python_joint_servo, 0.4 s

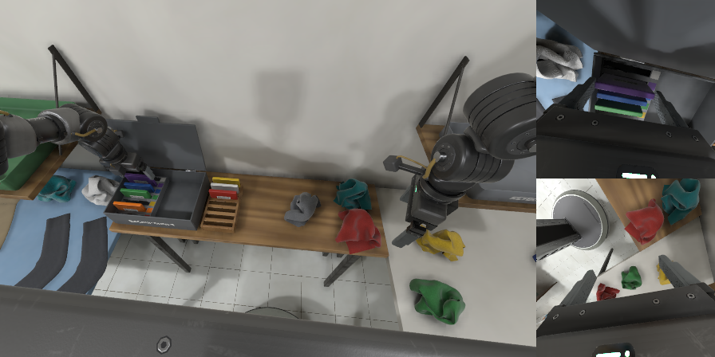R joints -58 146 41 137 -51 -1 112, 380 -270 302, 0 0 -100, 94 -34 0, 110. L joints 77 49 -114 60 -48 6 107, 572 531 98, 14 0 -99, 0 -100 0, 99. Torso joints 892. Base. Head 6 54. Camera 123 8 778, 58 6 -81, 10 -99 0
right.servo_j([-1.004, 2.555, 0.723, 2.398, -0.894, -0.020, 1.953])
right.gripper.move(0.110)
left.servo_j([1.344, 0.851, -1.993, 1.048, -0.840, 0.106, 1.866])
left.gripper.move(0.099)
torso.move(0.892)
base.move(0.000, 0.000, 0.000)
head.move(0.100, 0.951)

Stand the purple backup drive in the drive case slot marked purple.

left.servo_j([1.344, 0.850, -1.993, 1.046, -0.840, 0.107, 1.865])
left.gripper.move(0.110)
